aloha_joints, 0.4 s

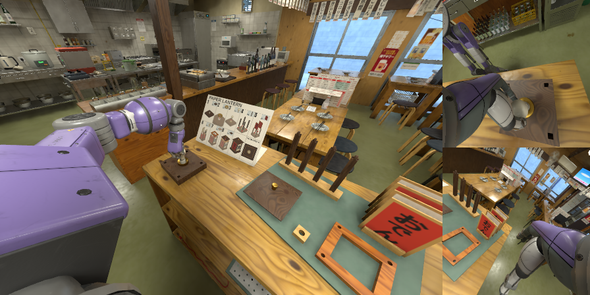R joints 85 88 -37 121 -97 82 -148, 421 -360 355, 0 0 -100, 100 0 0, 96, tips 15 -12 123, 21 106 124, 4 106 125, -13 107 122. L joints 78 73 -63 67 87 -91 -160, 428 563 108, 42 21 -88, 78 41 47, 24, tips 16 -19 124, 15 -70 125, 6 -45 62, -10 -43 56. Torso joints 472. Base. Head 40 37. Camera 132 56 555, 61 51 -60, 65 -76 0
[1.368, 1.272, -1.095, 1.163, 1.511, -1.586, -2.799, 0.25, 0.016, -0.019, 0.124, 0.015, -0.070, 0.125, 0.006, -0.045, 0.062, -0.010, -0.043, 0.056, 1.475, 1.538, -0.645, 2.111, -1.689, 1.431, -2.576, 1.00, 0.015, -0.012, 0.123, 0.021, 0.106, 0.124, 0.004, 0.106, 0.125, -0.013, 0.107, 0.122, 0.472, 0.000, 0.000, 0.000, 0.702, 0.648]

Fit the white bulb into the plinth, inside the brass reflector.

[1.373, 1.264, -1.090, 1.155, 1.510, -1.594, -2.744, 0.27, 0.015, -0.017, 0.124, 0.015, -0.071, 0.125, 0.006, -0.045, 0.062, -0.010, -0.043, 0.055, 1.475, 1.540, -0.645, 2.111, -1.688, 1.430, -2.576, 1.00, 0.015, -0.012, 0.123, 0.021, 0.106, 0.124, 0.004, 0.106, 0.125, -0.013, 0.107, 0.122, 0.472, 0.000, 0.000, 0.000, 0.703, 0.647]
